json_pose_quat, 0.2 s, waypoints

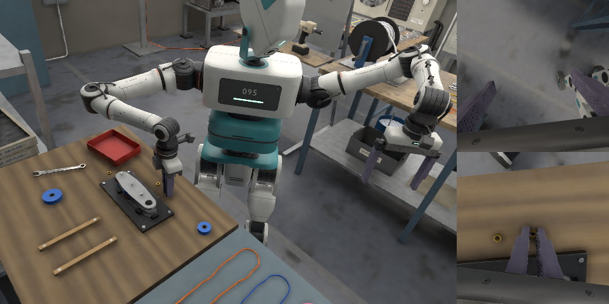R 343 -228 14, 0 0 -100, 81 59 0, 12. L 398 429 242, 0 0 -100, 0 -100 0, 128. Base. Camera 1155 -7 845, -79 -3 -61, -11 99 9
{"right": {"position": [0.343, -0.228, 0.014], "rotation": [0.001, -0.452, -0.892, -0.001], "gripper": 0.012}, "left": {"position": [0.398, 0.429, 0.242], "rotation": [0.000, -1.000, -0.001, 0.000], "gripper": 0.128}, "base": [0.000, 0.000, 0.000]}

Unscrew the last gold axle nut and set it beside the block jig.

{"right": {"position": [0.343, -0.229, 0.012], "rotation": [0.001, -0.447, -0.894, -0.001], "gripper": 0.023}, "left": {"position": [0.399, 0.429, 0.242]}}
